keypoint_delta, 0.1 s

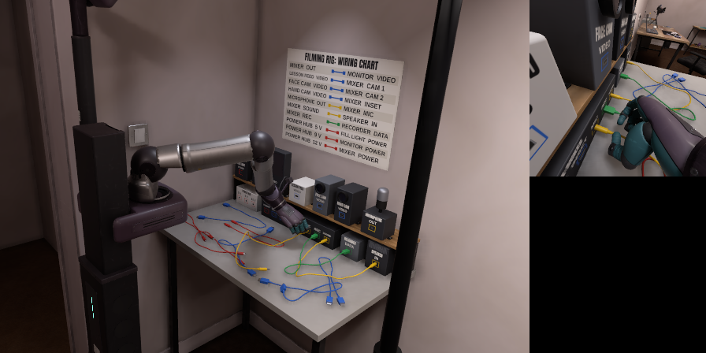R 184 807 1606, 33 88 34, 66 4 -75, 5, tips 18 32 106, 18 62 108, 7 43 74, -10 40 66, -22 39 59. Base. Camera 858, 2 34 94, 100 -5 0

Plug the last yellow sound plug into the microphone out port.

R499475446435495528451504535t499499500i500500500m500500500r500500500l500500500 B500500500
